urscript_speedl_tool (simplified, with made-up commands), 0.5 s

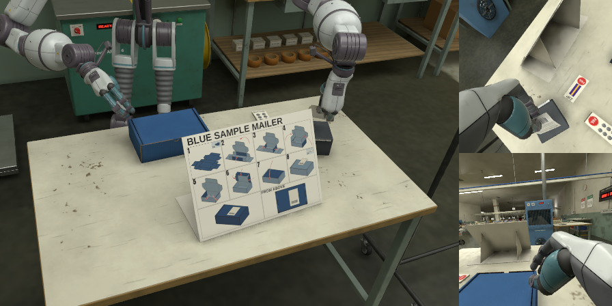R -264 866 1280, 68 72 -16, 13 -33 -93, 11, tips 21 42 153, 30 74 155, 6 74 154. L 374 821 1297, 0 77 64, -1 -64 77, 0, tips 21 -48 153, 30 -63 155, 6 -67 154. Base. Camera 1019, 5 62 78, 100 -8 0

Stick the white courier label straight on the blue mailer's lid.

right: speedl(in_tool([0.000, 0.000, 0.000, 0.00, 0.00, 0.00]), a=5)
right: rq_move(231)
right: set_thumb([0.000, 0.000, 0.000])
right: set_index([0.000, 0.000, 0.000])
right: set_middle([0.000, 0.000, 0.000])
left: speedl(in_tool([0.182, 0.090, 0.015, -0.02, 0.11, -0.11]), a=5)
left: rq_move(255)
left: set_thumb([0.000, 0.000, 0.000])
left: set_index([0.000, 0.000, 0.000])
left: set_middle([0.000, 0.000, 0.000])
set_base([0.000, 0.000, 0.000])
